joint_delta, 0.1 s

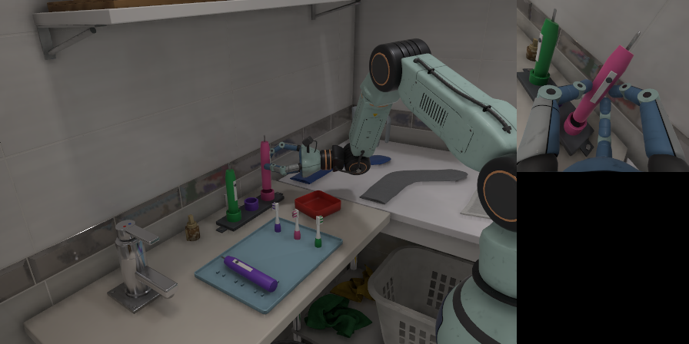R joints 32 57 90 111 81 -64, 639 -153 124, 81 58 -3, 58 -81 2, 23, tips 0 -26 146, 12 12 143, -12 12 143. Torso joints 292. Base. Camera -75 696 573, 61 -69 -39, -76 -65 -6

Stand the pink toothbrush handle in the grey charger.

R500513494499498494486t500512496i497493497m503493497 B500500500
